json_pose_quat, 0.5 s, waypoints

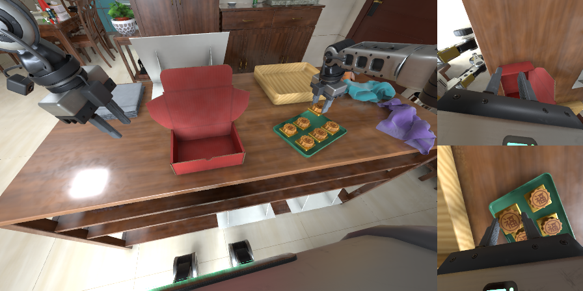R 536 -533 78, 2 -28 -96, -100 -8 0, 47. L 421 168 196, 8 -18 -98, 92 -36 14, 34. Base. Head -12 50. Camera 115 -16 440, 63 -13 -77, -20 -98 0
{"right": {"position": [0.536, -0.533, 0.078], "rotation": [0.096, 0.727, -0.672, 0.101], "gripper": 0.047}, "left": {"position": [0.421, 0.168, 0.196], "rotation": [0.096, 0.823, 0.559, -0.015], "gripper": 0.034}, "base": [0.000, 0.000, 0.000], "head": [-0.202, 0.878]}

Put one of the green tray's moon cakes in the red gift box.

{"right": {"position": [0.492, -0.413, 0.124], "rotation": [0.083, 0.797, -0.588, 0.112], "gripper": 0.041}, "head": [-0.200, 0.878]}
